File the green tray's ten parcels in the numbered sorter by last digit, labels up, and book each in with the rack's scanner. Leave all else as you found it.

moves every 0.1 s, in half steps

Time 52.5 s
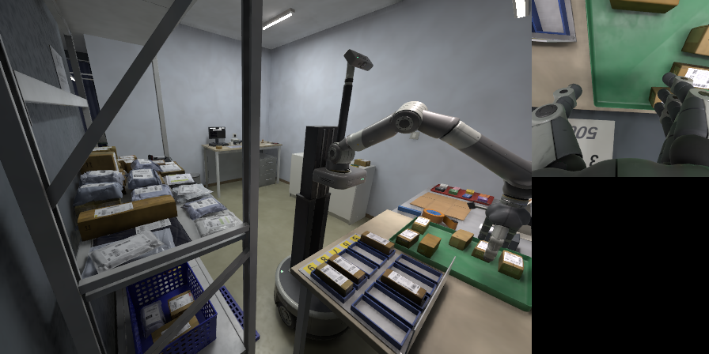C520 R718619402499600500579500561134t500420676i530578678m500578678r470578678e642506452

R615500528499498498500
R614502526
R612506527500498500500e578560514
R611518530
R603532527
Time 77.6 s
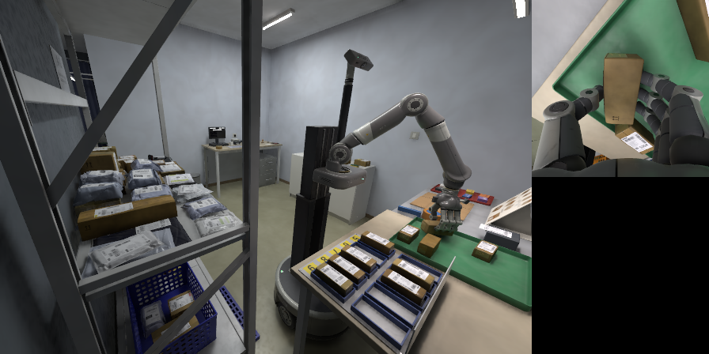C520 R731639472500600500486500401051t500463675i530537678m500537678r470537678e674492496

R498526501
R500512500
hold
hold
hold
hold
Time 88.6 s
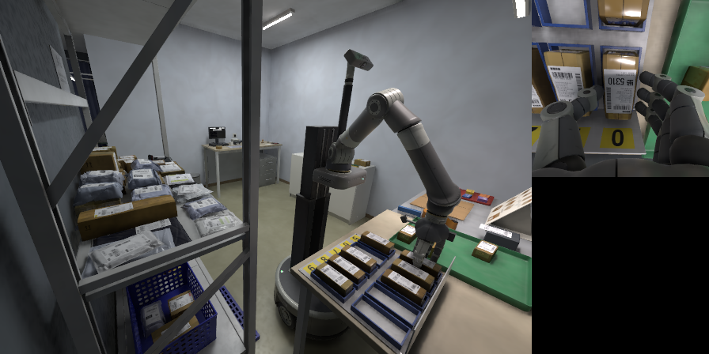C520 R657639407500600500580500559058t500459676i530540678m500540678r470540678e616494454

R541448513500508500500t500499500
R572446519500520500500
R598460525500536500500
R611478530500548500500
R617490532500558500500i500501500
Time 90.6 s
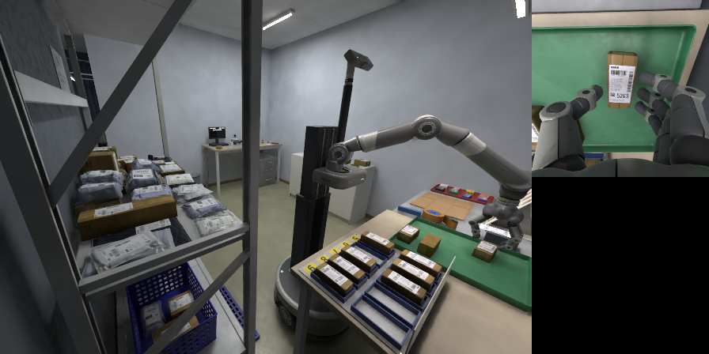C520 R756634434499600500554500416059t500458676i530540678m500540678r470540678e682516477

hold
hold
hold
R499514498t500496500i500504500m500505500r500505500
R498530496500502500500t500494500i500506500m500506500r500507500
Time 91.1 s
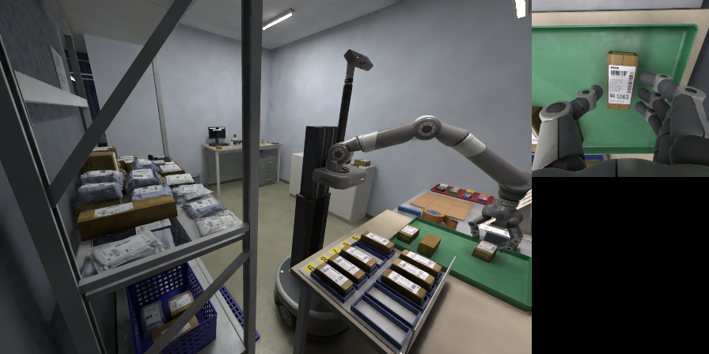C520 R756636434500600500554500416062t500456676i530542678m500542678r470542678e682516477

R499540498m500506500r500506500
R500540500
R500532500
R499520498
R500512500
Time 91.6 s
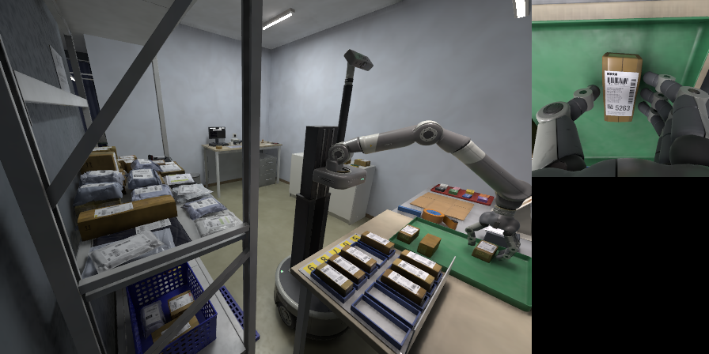C520 R756645434500600500554500416071t500452676i530546678m500546678r470546678e684522476

R500504500
hold
hold
Rt500508500i500492500m500492500r500492500
Rt500512500i500488500m500488500r500488500
Rt500512500i500488500m500488500r500488500
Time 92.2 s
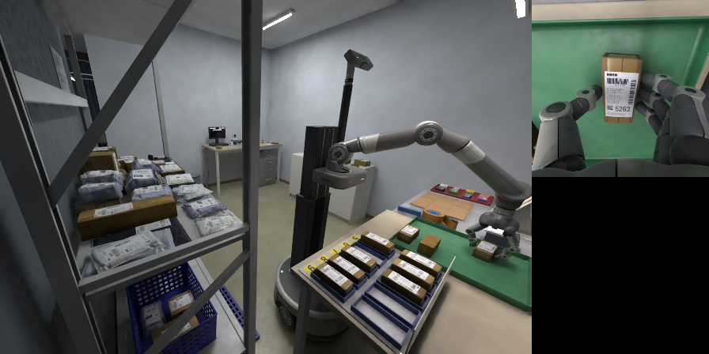C520 R756645434500600500554500416061t500457676i530540678m500541678r470541678e684522476

Rt500502500i500499500m500499500r500499500
Rt500506498i500498499m500499499r500499499
Rt500512497i500495499m500496499r500496499
Rt500515496i500492498m500493498r500493498
Rt500514497m500493499
R498488501t500515497i500491498m500491498r500491498
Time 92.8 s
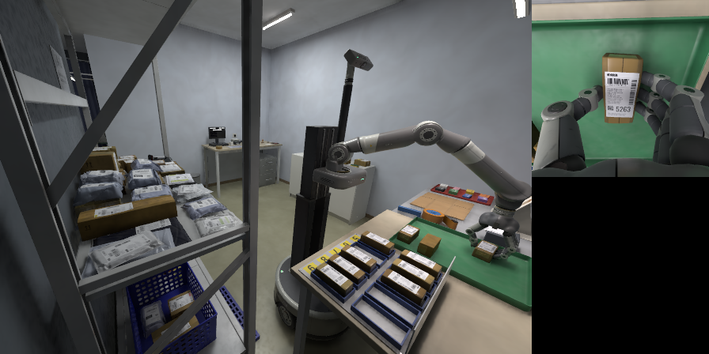C520 R756645434500600500554500416053t500461675i530538678m500538678r470538678e684522476

R498470501m500491499r500491499
R495442498
R489416494e472450501
R475400489500502500500
R458396484501506502500
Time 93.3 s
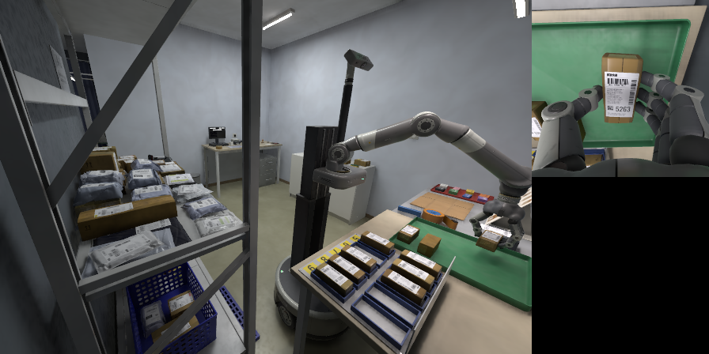C520 R753627433500600499553499415053t500461675i530537678m500537678r470537678e678510477

R439406475503512501500
R419426464503520501500
R400454456501526502500
R393478455501528502500
R390492454501530502500
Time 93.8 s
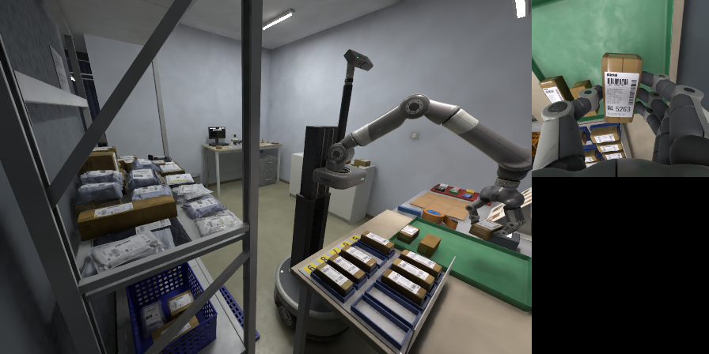C520 R730610423500600500535500407053t500461675i530537678m500537678r470537678e663493477

R389498451501532502500
R389498451500534500500
R390498452500536500500
R390498454501536502500
R390500452501538502500
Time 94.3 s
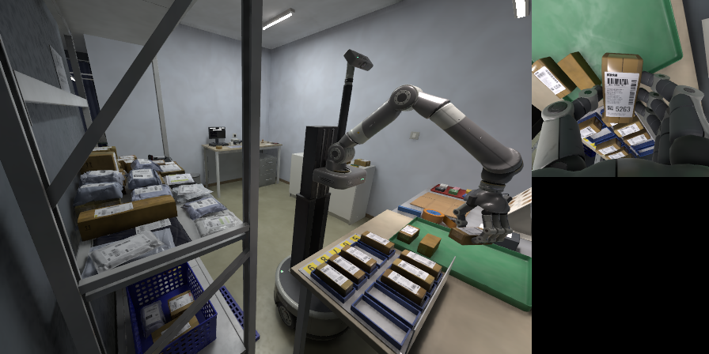C520 R702610411500600500506500400053t500461675i530537678m500537678r470537678e650486475

R390500452501538502500
R390500452500538500500
R390500452500540500500
R390500454501540502500
R388500453501538502500
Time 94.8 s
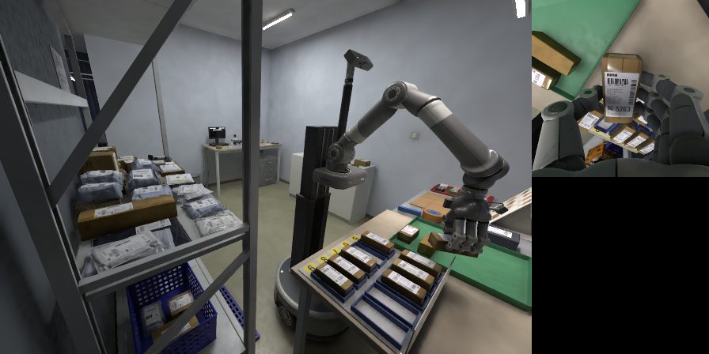C520 R668610396500600500465500406053t500461675i530537678m500537678r470537678e640484471

R390500452500536500500
R390498452498536501500
R390498454498534501500
R390498452498532501500
R390500452500530500500
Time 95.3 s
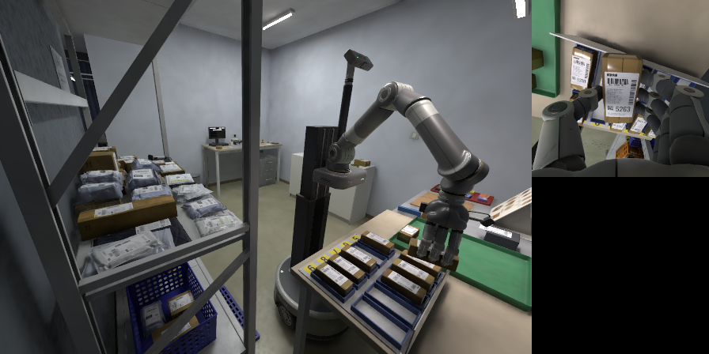C520 R640610384500600500438500422053t500461675i530537678m500537678r470537678e630486465

R392510453500528500500
R395524454498524501500
R405546459498520501500
R419570465500514500500e460552450
R442584477500508500500
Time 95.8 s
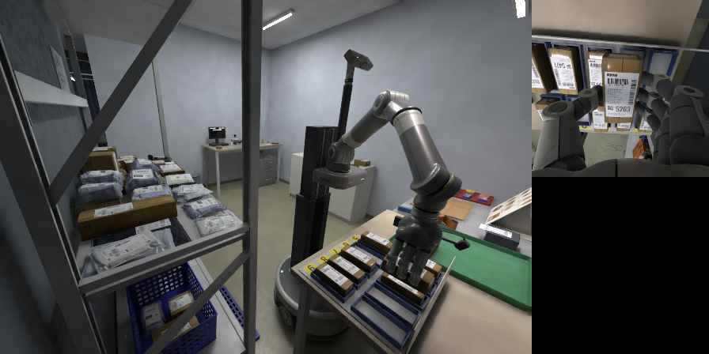C520 R612618371500600500421500438053t500461675i530537678m500537678r470537678e620497452

R468584488498502501500
R489570494
R497548499
R500526500
R500510500
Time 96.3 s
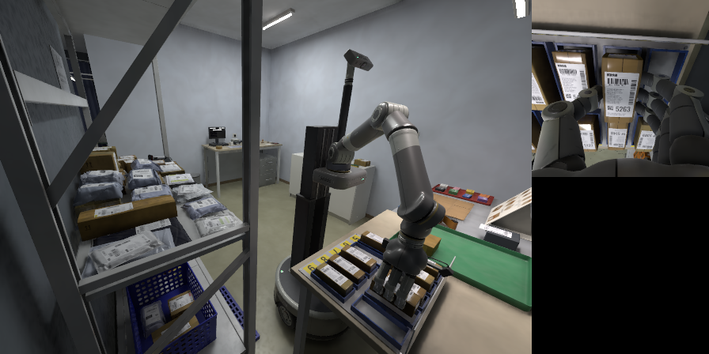C520 R605637369500600500420500440053t500461675i530537678m500537678r470537678e618507445

hold
hold
hold
R502510499
R502522499
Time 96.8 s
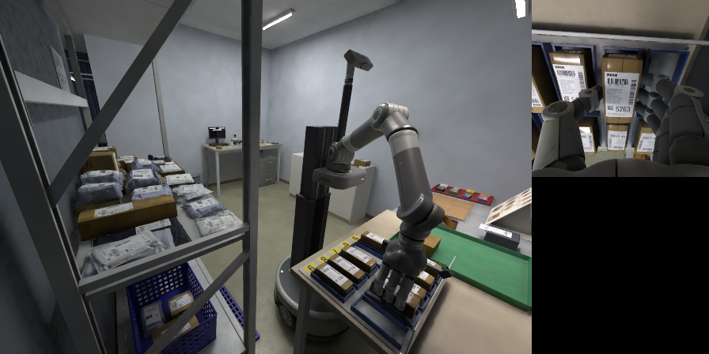C520 R605639368500600500420500440053t500461675i530537678m500537678r470537678e618507445

R500528500
R500524500
R500520500
R500516500
R500508500
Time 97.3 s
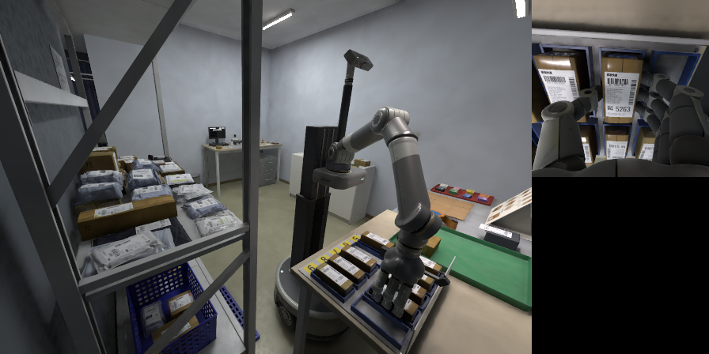C520 R605644368500600500420500440053t500461675i530537678m500537678r470537678e617511443

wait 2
Rt500507498i500496499m500496499r500496499
Rt500499500i500499500m500499500r500499500
Rt500498500i500502500m500502500r500502500
Rt500498500i500503500m500503500r500503500
Rt500498500i500504500m500504500r500504500
R501502502
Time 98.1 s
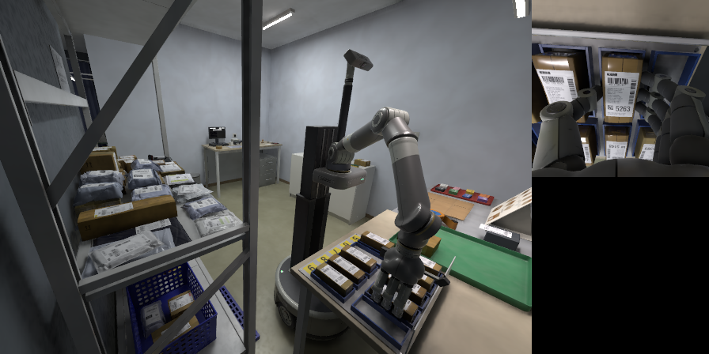C520 R605644368500600500420500440058t500459675i530540678m500540678r470540678e617511443

Rt500497500i500501500
hold
R503490503500500500500t500497500
R504472505t500497500
R517450514500498500500t500497500
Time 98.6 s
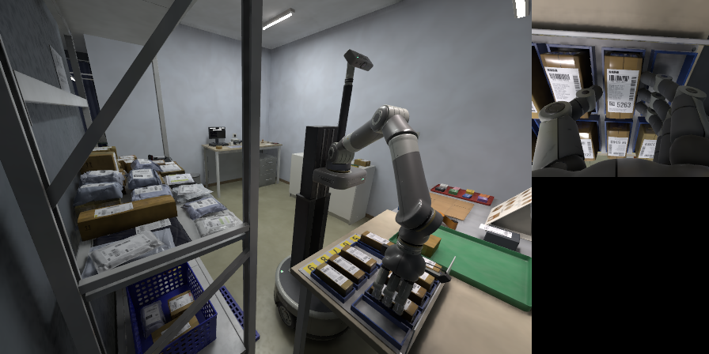C520 R606640369500600500420500440062t500457675i530541678m500541678r470541678e617510444

R540432531500492500500t500499500r500501500
R564436551500480500500
R584456566500468500500t500499500
R593478573503458501500
R594490575503452501500t500499501
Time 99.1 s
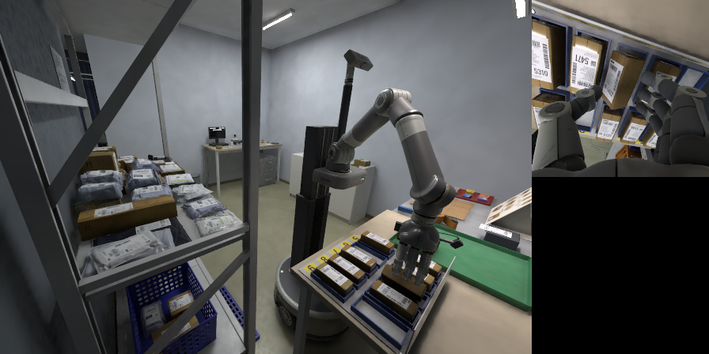C520 R626628385500600500440500420061t500457675i530541678m500541678r470542678e625493457

R596496576500446500500
R597498577500442500500i500501500
R597500577503440501500
R596500576503438501500
R595500576502438499500
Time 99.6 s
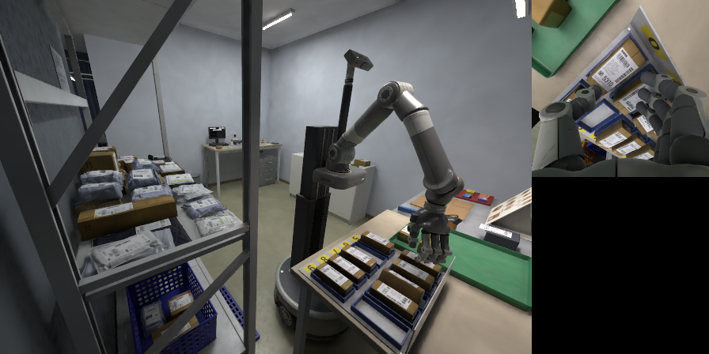C520 R653628407500600500494500400062t500456676i530542678m500541678r470542678e632485468

R595500576502440499500
R595500576502444499500
R596500576502446499500
R594502575500450500500
R594506575500454500500e531500517
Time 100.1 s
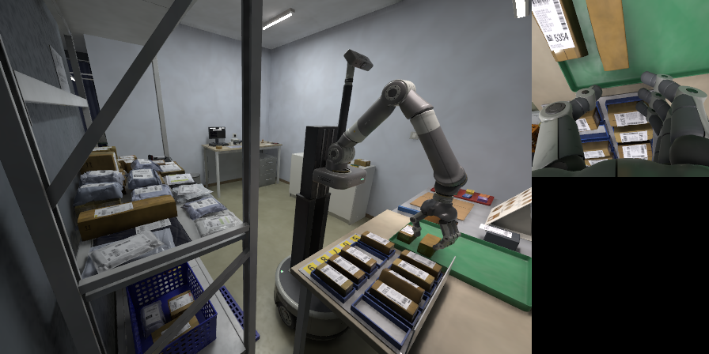C520 R680628428500600500546500411062t500456676i530542678m500541678r470542678e641482476

R589510568502464499500
R573516557502478499500
R553522542502488499500
R531524526
R514520511
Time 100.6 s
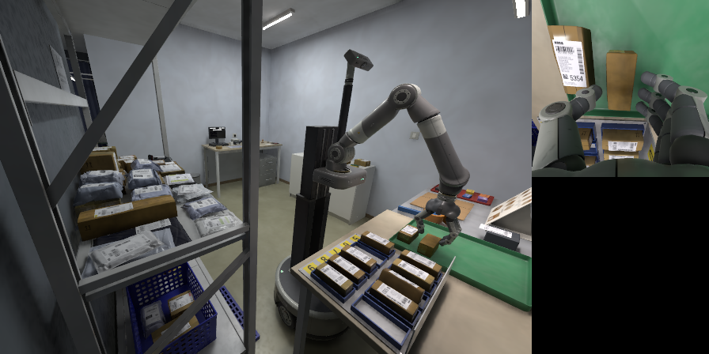C520 R695634441499600501559501419062t500456676i530542678m500541678r470542678e650485478

hold
hold
hold
hold
R499512498t500497500i500503500m500503500r500503500
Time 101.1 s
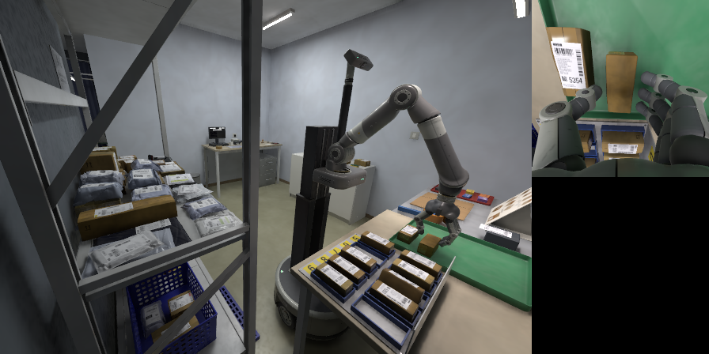C520 R696634441500600501559501419062t500456676i530542678m500541678r470542678e650485477

R499524498498498501500
R500528500
R500528500
R500522500
R500518500
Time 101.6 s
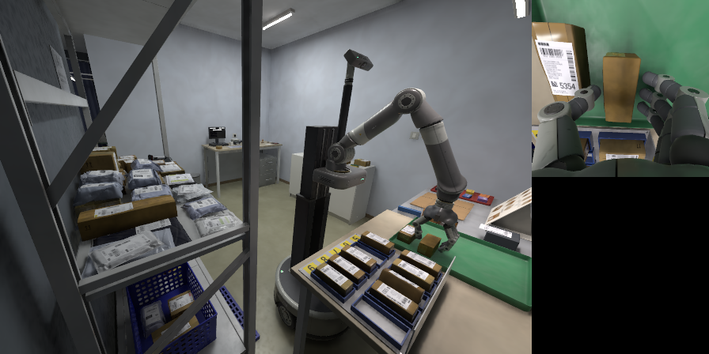C520 R696642440499600500560500420067t500454676i530544678m500544678r470544678e654489474

hold
hold
hold
hold
Rt500504500i500496500m500496500r500496500
Rt500512500i500488500m500488500r500488500
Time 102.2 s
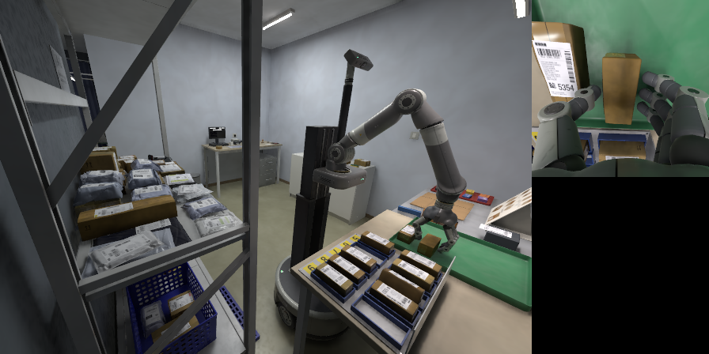C520 R696642440499600500560500420064t500455676i530543678m500542678r470543678e654490474

hold
Rt500507500i500494500m500495500r500494500
Rt500503499i500501500r500500499
Rt500509497i500498499m500497499r500498499
Rt500514496i500495499m500494499r500494499
Ri500493499m500493499
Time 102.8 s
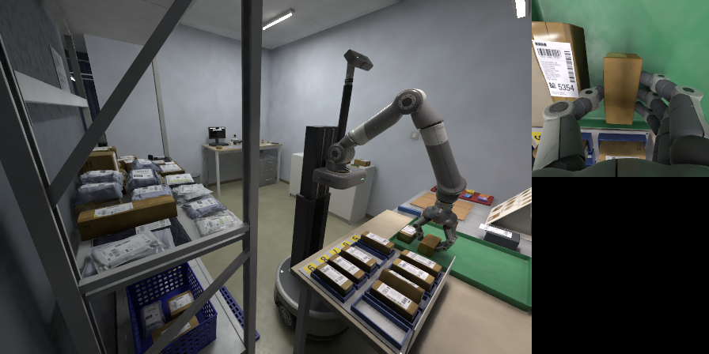C520 R695642440500600500560500420050t500463675i530536678m500536678r470536678e654490474

R500498500t500514497i500491499m500490498r500491499
R499482498t500514497
R499462498
R498442495500490500500
R499432492500476500500
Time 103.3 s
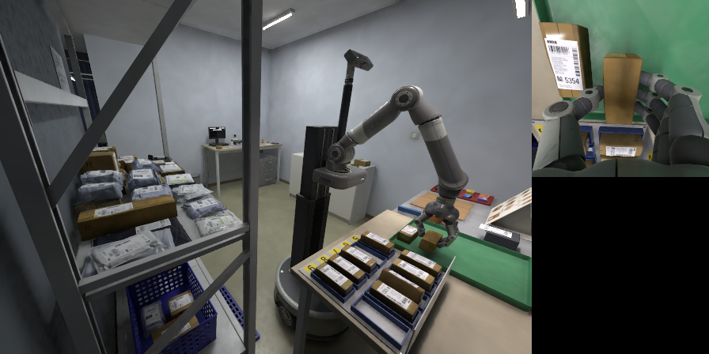C520 R695635440500600500562500422049t500463675i530535678m500535678r470535678e651485477

R500444489502456499500
R497466488502438499500
R497480484500430500500
R497484484500428500500
R496490482500430500500
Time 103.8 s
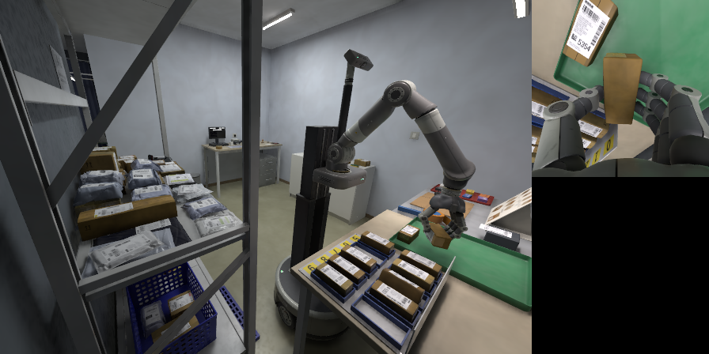C520 R695625436500600500595500469049t500463675i530535678m500535678r470535678e642482476

R497496479500430500500
R497504479500430500500
R497514479500432500500
R496530480500440500500
R496546482500452500500
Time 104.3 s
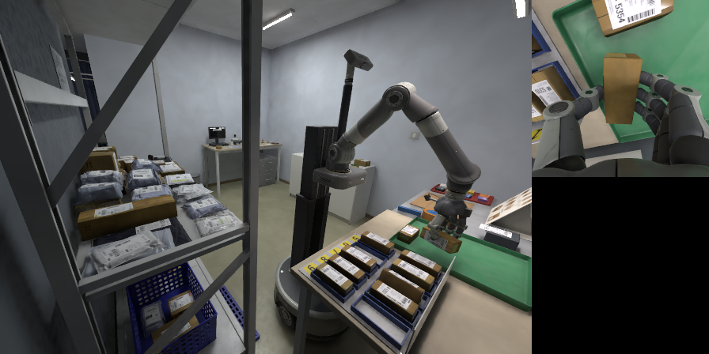C520 R694628431500600500594500533049t500463675i530535678m500535678r470535678e638487467

R499556487500474500500
R499556494500492500500
R499544498
R500528500
hold
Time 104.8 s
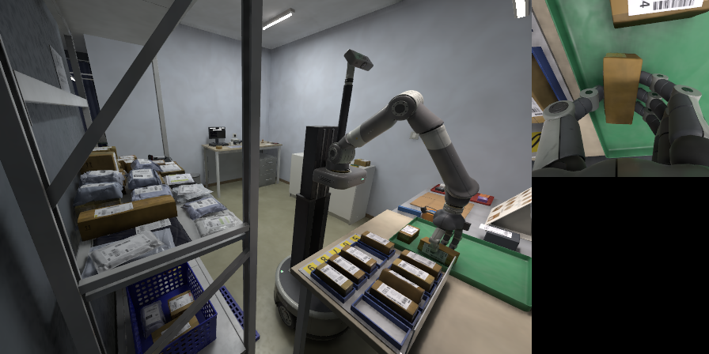C520 R694641429500600501590500544049t500463675i530535678m500535678r470535678e641495460

R498502501
hold
hold
R509498505493500514500
R517498508486498528500
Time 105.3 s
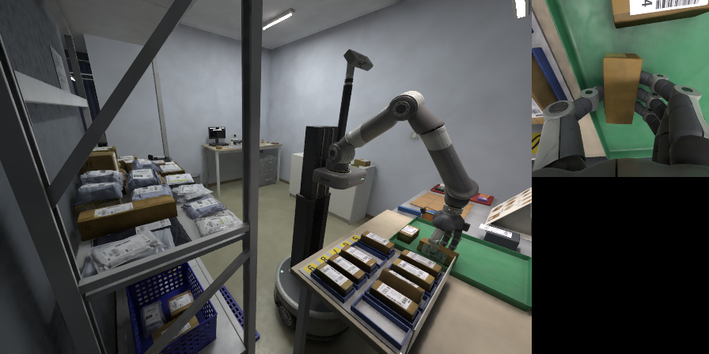C520 R694642429496600499590504544049t500463675i530535678m500535678r470535678e645495462

R525496511481498532500
R521496513482500534500
R520496511484500533500
R519498509484500533500
R520500511482500534500
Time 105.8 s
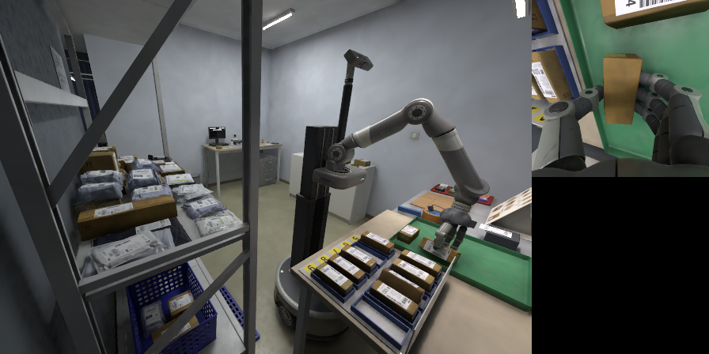C520 R699641431466593484583537541049t500463675i530535678m500535678r470535678e667500474

R520502511482500534500
R520504511482500534500
R520506511482500534500
R520508511482498534500
R519510509484498533500
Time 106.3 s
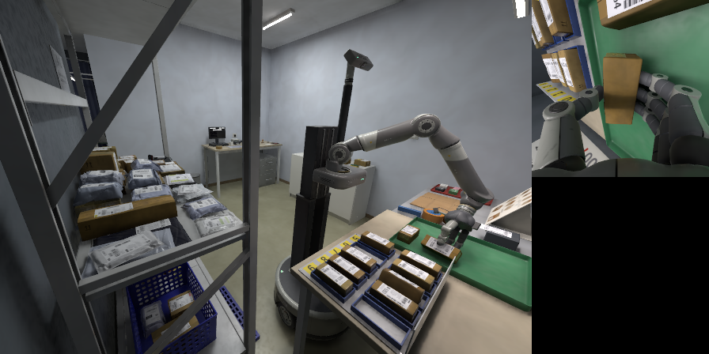C520 R704641434440574470566567533049t500463675i530535678m500535678r470535678e687516485

R517512510484500533500
R517512508483500531500
R511508506489500520500
hold
hold
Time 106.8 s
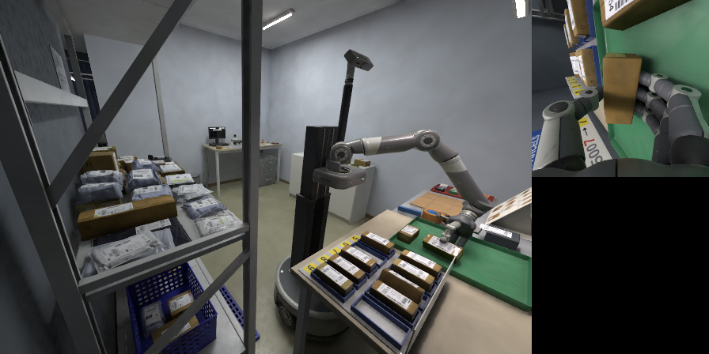C520 R707642435426556463550583525049t500462675i530534678m500534678r470535678e697533492

hold
R499502503502498499500t500511498i500494499m500494499r500495499
R499502503504498494500t500504500i500498500m500498500r500498500
R499498503506500489500t500499500i500501500m500501500r500501500
R498496501510500483500t500498500i500502500m500502500r500502500
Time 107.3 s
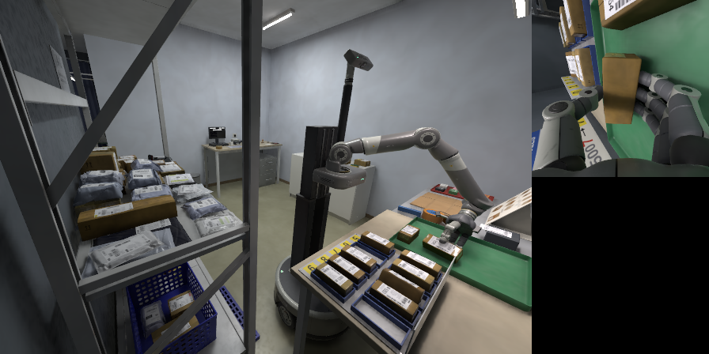C520 R707642435428559464553581527050t500461676i530535678m500535678r470535678e695529491

R497494499513500475500t500497500i500504500m500504500r500504500e458438464
R495490498515500469500t500497500i500505500m500505500r500505500
R494488496518500466500t500489500i500512500m500512500r500512500
R495488498519500463500t500491500i500510500m500510500r500510500
R495490498518502462500
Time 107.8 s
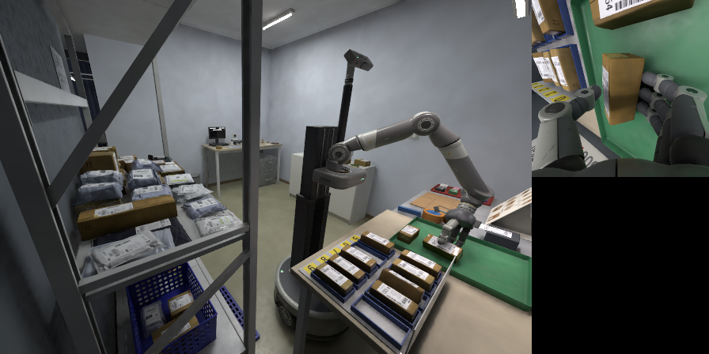C520 R706641435447580473571560537065t500455676i530543678m500543678r470543678e681510481

R495492498519502463500
R496494495519500463500
R496496495519500463500
R495496498519500463500
R495496498520500465500
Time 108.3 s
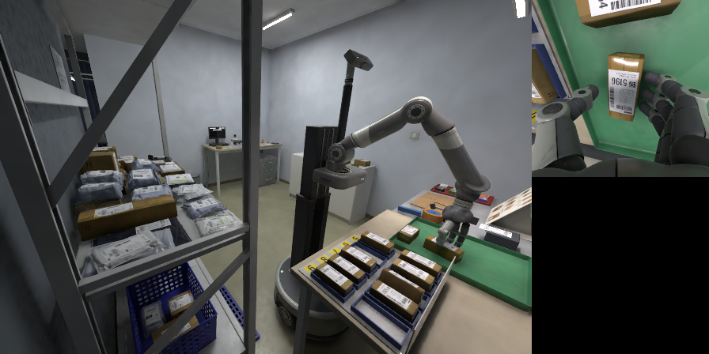C520 R706640435481598490587521544075t500450676i530548678m500548678r470548678e661497471

R497498497517500469500
R497500497513500475500
R497500499509500485500
R498500501504500494500
hold
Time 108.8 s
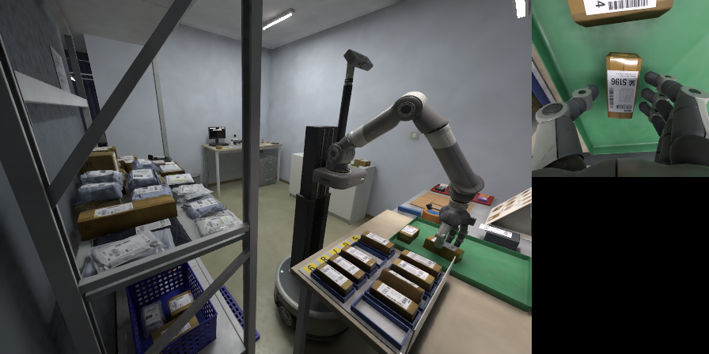C520 R706639435500600499589500545075t500450676i530548678m500548678r470548678e648495464

hold
R499486498500508500500t500496500i500504500m500504500r500504500
R499476498500518500500t500487500i500512500m500512500r500512500
R500480500500542500500t500479500i500520500m500520500r500520500
R500490500500564500500t500476500i500525500m500525500r500525500
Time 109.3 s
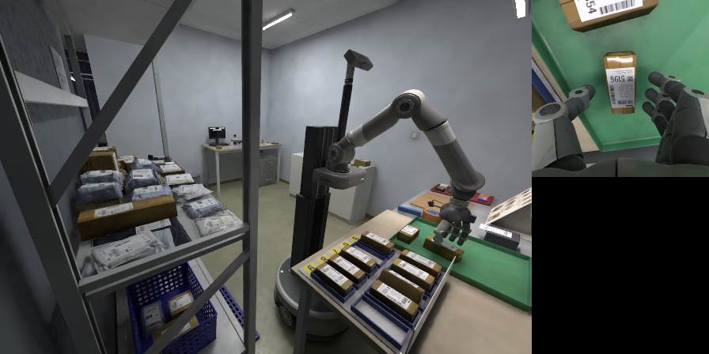C520 R705636435500600499596500529095t500441676i530558679m500558679r470558679e648493466

R502496499500574500500t500477500i500522500m500522500r500522500
R500498500500576500500i500514499m500514499
R500496500502576499500
R500496500502576499500t500496499
R500496500500576500500t500498500m500501500
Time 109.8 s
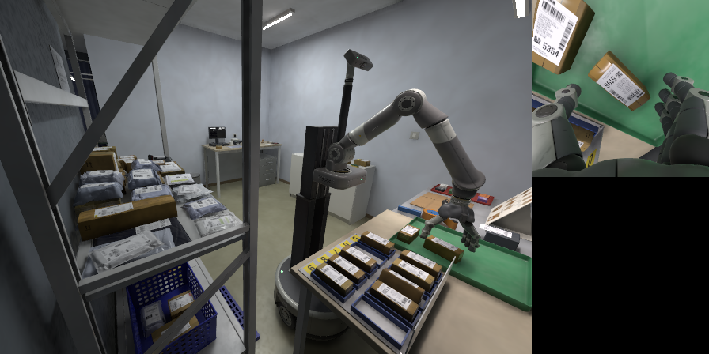C520 R706635435500600500593500464138t500419676i530580678m500580678r470580679e653491472

R500496500500574500500
R501496502500570500500t500499500
R500496500500564500500
R502498499500544500500
R504502500500520500500
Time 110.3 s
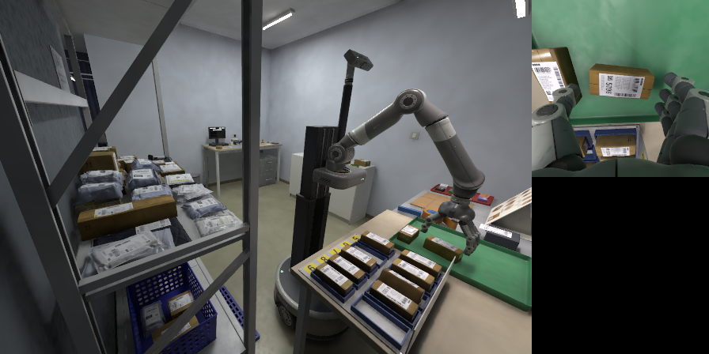C520 R706634435500600500548500412140t500418676i530580678m500581678r470580679e657490477

R504502498500506500500
hold
hold
hold
R500512500
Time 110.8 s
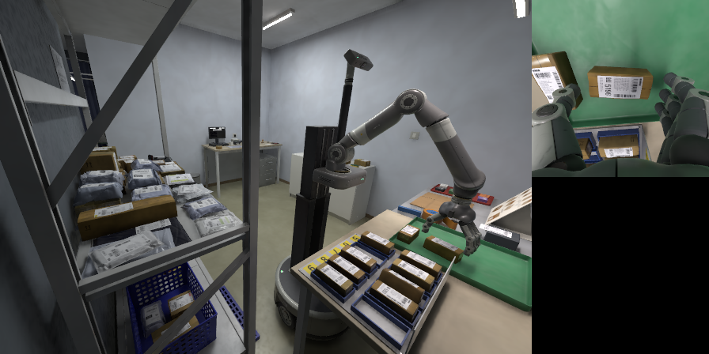C520 R707634435500600500546500411140t500418676i530580678m500581678r470580679e658490477

R500524500500502500500
R500530500
R500530500
R500524500
R500518500
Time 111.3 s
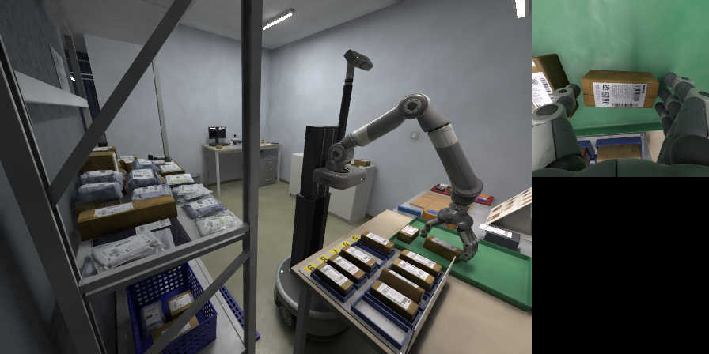C520 R707641434500600500545500411140t500418676i530580678m500581678r470580679e661494474

R500510500
hold
hold
Rt500504500i500495500m500496500r500497499
Rt500512500i500487500m500488500r500489499
Rm500488500
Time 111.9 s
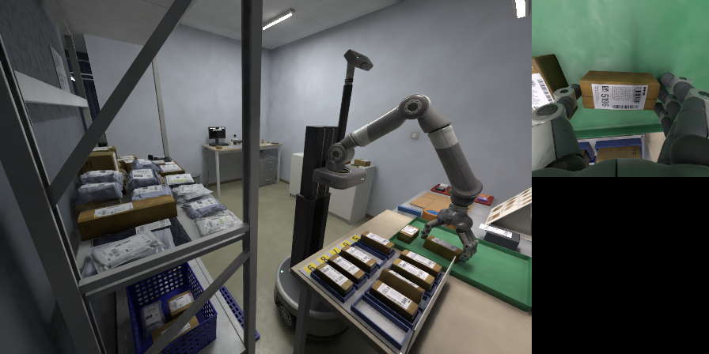C520 R707643434500600500545500411126t500424676i530572678m500573678r470573678e661495474

Rt500509500i500495500m500495500r500495500
Rt500495500
Rt500502502i500497501m500498501r500497501
Rt500509502i500493501m500494501r500493501
Rt500515502i500491501m500491501r500491501
R500496500t500514502
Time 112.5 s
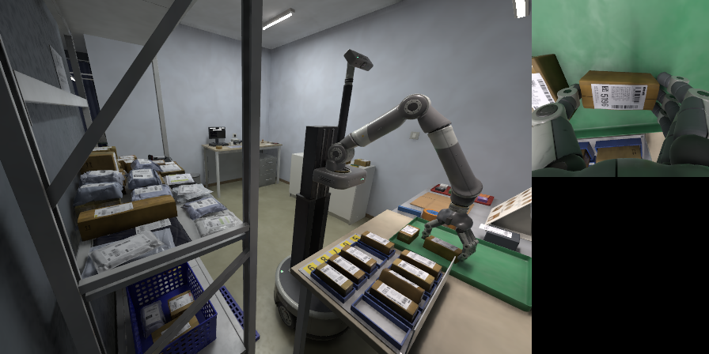C520 R707643434500600500545500411122t500425677i530569678m500570678r470570678e661495474

R497480499t500517502i500488501m500489501r500488501
R493458499
R478430499
R457412497501498502500
R428418495501496502500
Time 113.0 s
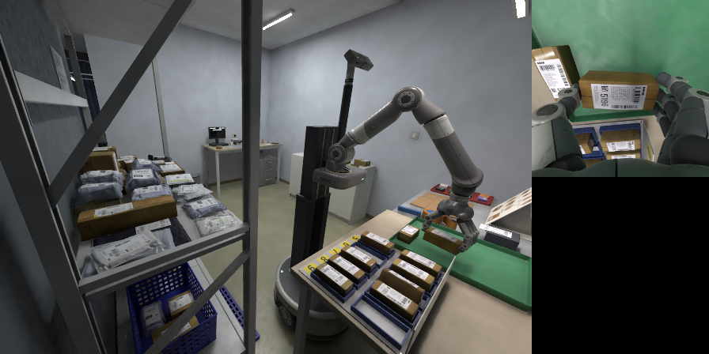C520 R702628434500600500545500411121t500425677i530568678m500569678r470569678e653485479

R401440493500496500500
R385466492500494500500
R380484489501492502500
R378494490501492502500
R378498490501492502500
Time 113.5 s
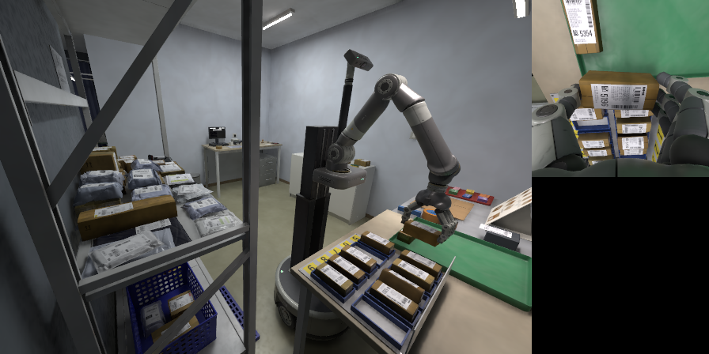C520 R674619432500600499551499414121t500425677i530568678m500569678r470569678e634474484

R376500491501492502500
R376500491501492502500
R378500490501492502500
R379504492501494502500
R380514491501494502500
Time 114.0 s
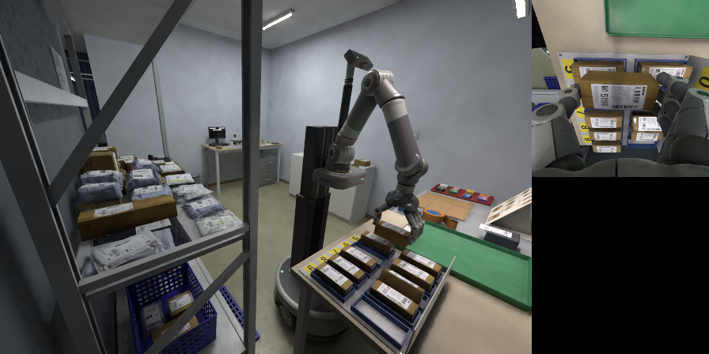C520 R640620429500600499557499418121t500425677i530568678m500569678r470569678e619471485

R387528491501494502500
R412546493
R441556495
R471550498
R489534500
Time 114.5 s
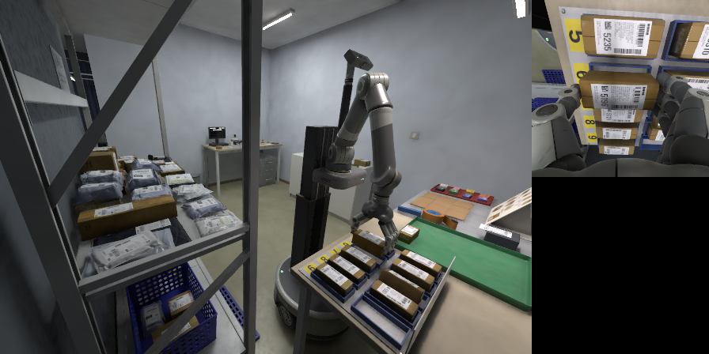C520 R615632427500600500560500420121t500425677i530568678m500569678r470569678e611476474

R496516502
hold
hold
hold
hold
R503510497
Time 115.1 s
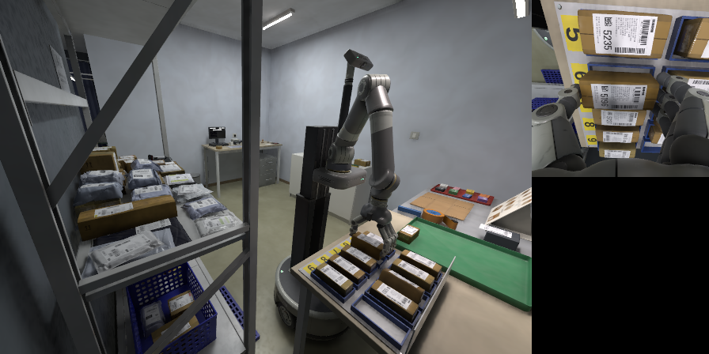C520 R615634427499600500560500420121t500425677i530568678m500569678r470569678e611478473

R505520496
R503524497
R502524499
R500520500
R500514500
